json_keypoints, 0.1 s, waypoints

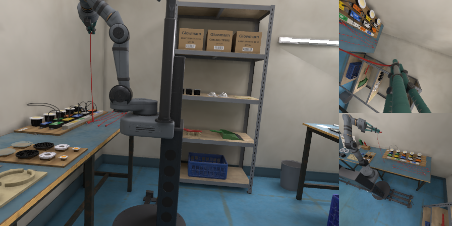R 411 -117 1348, 24 -87 -42, 89 2 46, 10. Base. Camera -139 1271 1124, 5 -99 -16, -100 -6 6
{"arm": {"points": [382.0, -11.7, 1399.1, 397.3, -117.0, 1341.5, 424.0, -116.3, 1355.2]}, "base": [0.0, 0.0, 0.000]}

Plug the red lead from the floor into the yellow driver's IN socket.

{"arm": {"points": [383.3, -11.6, 1398.8, 401.7, -116.7, 1343.0, 419.5, -116.5, 1352.1]}, "base": [0.1, 0.6, 0.000]}
